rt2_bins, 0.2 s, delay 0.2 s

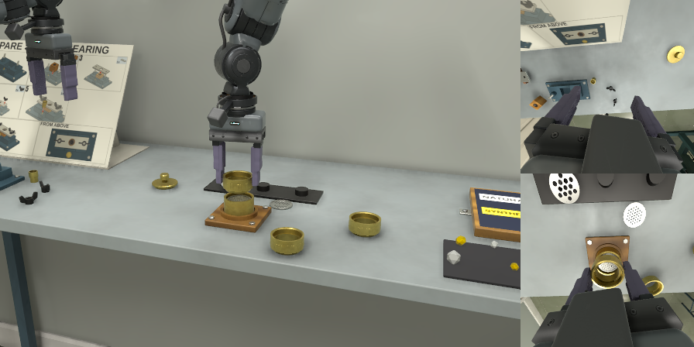R 368 -234 85, 0 0 -100, 41 -91 0, 57. L 324 220 202, 0 0 -100, 0 -100 0, 94. Base. Camera -388 -778 415, 79 52 -33, 55 -84 1

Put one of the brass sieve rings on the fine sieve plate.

0 128 128 127 128 128 128 118 128 128 128 128 128 128 0 128 128 128
